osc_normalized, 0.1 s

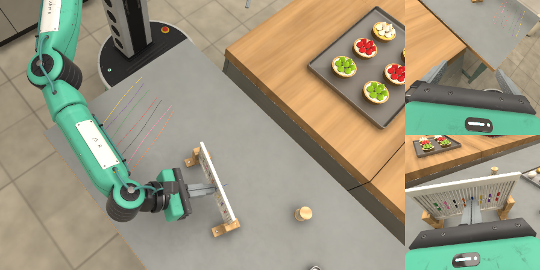R 820 -449 100, 48 77 -41, 87 -49 10, 1. L 451 26 135, 39 -65 -65, -84 -55 4, 110. Camera 883 -610 828, -22 32 -92, 71 70 7

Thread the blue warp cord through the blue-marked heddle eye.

[0.000, 0.000, 0.000, 0.000, 0.000, 0.000, 0.84, 0.000, 0.000, 0.000, 0.000, 0.000, 0.000, -1.00]
